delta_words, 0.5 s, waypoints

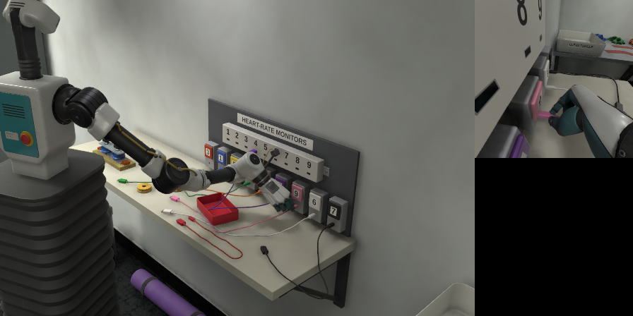R 199 916 1622, 44 86 27, 52 0 -85, 0, tips 12 41 123, 16 56 126, 7 45 63, -10 42 56, -22 42 51. Base. Camera 1829, 0 41 91, 100 -1 0

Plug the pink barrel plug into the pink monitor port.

R up 2 tipaway 1 ccw 6 tipright 1 open 1t507528486i507466482m500500500r500500500l501499500 B500500501
